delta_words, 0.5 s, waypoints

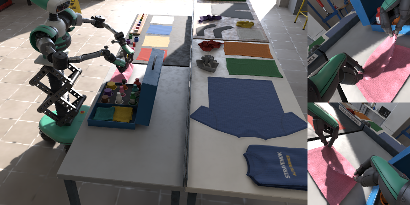R -248 1108 1963, -1 98 18, 97 -3 24, 0, tips 14 40 125, 22 51 126, 8 52 126, -10 43 56, -22 42 51. L -211 1130 2144, -7 99 -16, -85 3 53, 0, tips 14 -39 125, 25 -51 126, 1 -51 125, -10 -43 56, -22 -42 51. Base. Camera 2002, 0 58 81, 100 0 0

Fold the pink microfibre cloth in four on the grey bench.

R left 11 down 5 away 2 tipnear 1 ccw 2t504529487i497484493m498488493r500500500l500500500 L left 9 down 4 away 1 tipaway 1 cw 2t504472488i496514494m503512494r500500500l501501501 B499499500
